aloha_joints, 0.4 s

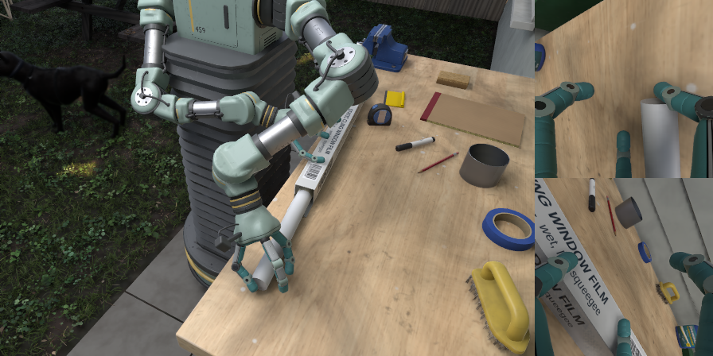R joints 46 -14 -97 96 -148 27 -118, 151 392 93, -28 93 -25, 80 37 48, 113, tips 0 -64 147, 55 32 146, -56 33 146. L joints 91 48 -121 90 -157 90 -34, 585 470 45, 31 57 -76, 48 -79 -39, 75, tips 0 46 147, 39 -23 146, -39 -23 146. Torso joints 430. Camera 972 668 693, -66 -37 -66, -49 87 1
[1.591, 0.836, -2.104, 1.565, -2.734, 1.564, -0.599, 0.53, 0.000, 0.046, 0.147, 0.039, -0.023, 0.146, -0.039, -0.023, 0.146, 0.805, -0.251, -1.700, 1.682, -2.581, 0.478, -2.053, 0.79, 0.000, -0.064, 0.147, 0.055, 0.032, 0.146, -0.056, 0.033, 0.146, 0.430]

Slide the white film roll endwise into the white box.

[1.666, 0.924, -2.148, 1.772, -2.642, 1.721, -0.648, 0.53, 0.000, 0.045, 0.146, 0.040, -0.023, 0.146, -0.039, -0.023, 0.146, 0.804, -0.250, -1.705, 1.677, -2.581, 0.478, -2.054, 0.81, 0.000, -0.067, 0.147, 0.055, 0.032, 0.146, -0.059, 0.029, 0.146, 0.430]
